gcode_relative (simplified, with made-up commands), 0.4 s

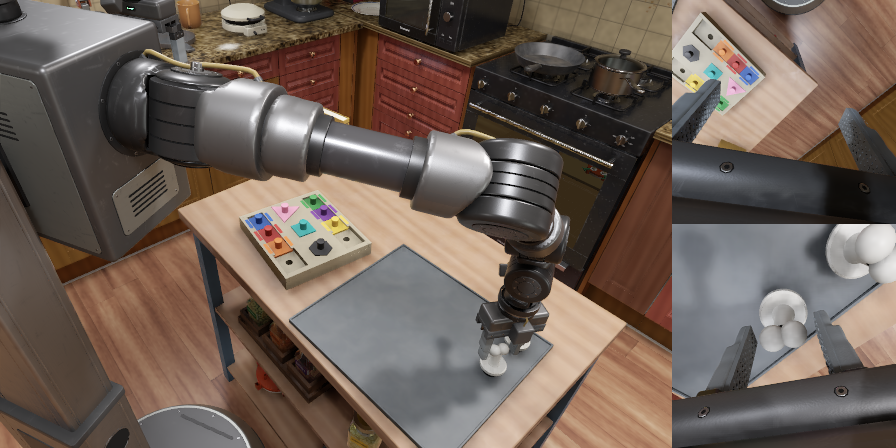R 280 -710 74, 0 0 -100, 55 -83 0, 54. L 315 15 490, 0 0 -100, 0 100 0, 110. Base. Camera -353 -615 832, 72 28 -64, 38 -92 2

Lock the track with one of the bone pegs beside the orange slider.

T1 G91 G1 X0.0 Y-0.2 Z0.5 A0.0 B0.0 C0.0 S11.7
